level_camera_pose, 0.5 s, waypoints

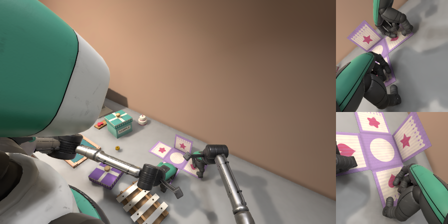R 167 628 473, 2 99 -15, -18 15 97, 17, tips 17 25 106, 17 68 107, 6 44 74, -10 41 66, -21 39 60. L 41 630 411, 6 99 9, -52 11 -84, 16, tips 17 -25 106, 17 -69 108, 6 -43 74, -10 -40 66, -21 -39 60. Base. Camera 628, 3 54 84, 100 -6 0
R542657368502599485482515597017t500500500i500500500m500500500r500500500l500500500 L510657353506599509448511416016t500500500i500500500m500500500r500500500l500500500 B500500500

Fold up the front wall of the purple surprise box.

R542661368502599484482516597021t500500501i498508504m500500501l501500500 L511657356506599510448511416018t501502502i500499500m500499500
